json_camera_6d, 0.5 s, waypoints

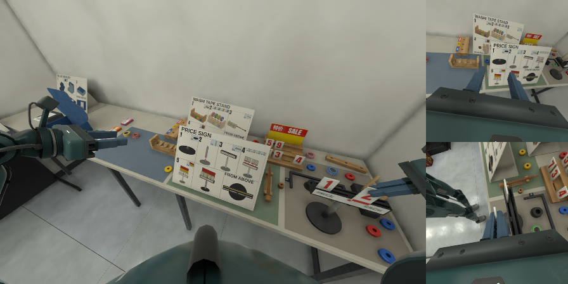R 458 140 403, -59 44 67, 35 -61 71, 3. L -287 -12 426, 52 -10 85, 81 38 -45, 50. Base. Camera 1446, 0 -76 -65
{"right": {"position": [0.458, 0.140, 0.403], "rotation": [-0.724, -0.658, -0.207, 0.350, -0.608, 0.712], "gripper": 0.003}, "left": {"position": [-0.287, -0.012, 0.426], "rotation": [0.280, -0.920, -0.275, 0.810, 0.380, -0.446], "gripper": 0.050}, "base": [0.000, 0.000, 0.000]}

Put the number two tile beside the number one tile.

{"right": {"position": [0.445, 0.125, 0.425], "rotation": [-0.725, -0.658, -0.203, 0.353, -0.609, 0.710], "gripper": 0.000}, "left": {"position": [-0.288, -0.012, 0.426], "rotation": [0.281, -0.919, -0.275, 0.810, 0.381, -0.446], "gripper": 0.050}, "base": [0.000, 0.000, 0.000]}
